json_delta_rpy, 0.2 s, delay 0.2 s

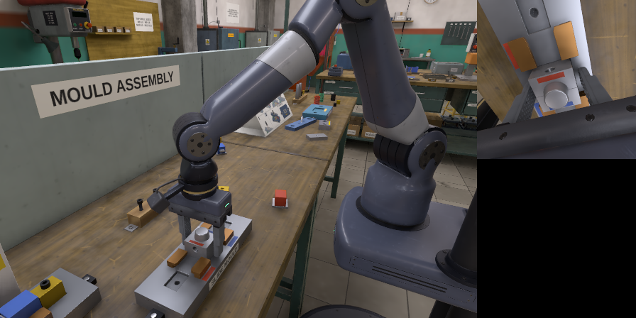R 401 330 46, 0 -1 -100, 100 1 0, 62. Base. Camera 147 692 423, 40 -82 -41, -90 -44 1

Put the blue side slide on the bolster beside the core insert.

{"arm": {"position": {"x": 1.8, "y": -3.9, "z": 17.8}, "rotation": {"roll": -0.1, "pitch": -0.1, "yaw": 0.3}}}
